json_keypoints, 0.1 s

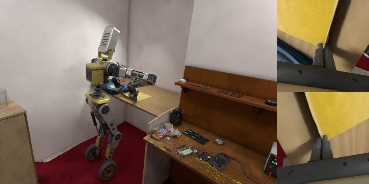R 328 -156 852, 49 14 -86, 86 10 50, 2. L 297 68 850, 49 6 -87, -86 -10 -50, 2. Base. Camera -720 -1420 1492, 61 72 -32, 77 -63 6
{"right": {"points": [269.3, -172.9, 955.8, 318.2, -156.8, 846.9, 337.0, -154.6, 857.8]}, "left": {"points": [238.0, 60.6, 954.2, 287.9, 66.8, 844.7, 306.7, 69.0, 855.6]}, "base": [0.0, 0.0, 0.000]}

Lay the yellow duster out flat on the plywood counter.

{"right": {"points": [270.0, -172.6, 956.8, 316.4, -157.0, 846.7, 336.9, -154.6, 858.2]}, "left": {"points": [238.6, 60.9, 955.2, 287.7, 66.8, 845.4, 305.0, 68.7, 855.1]}, "base": [-0.1, 0.0, 0.000]}
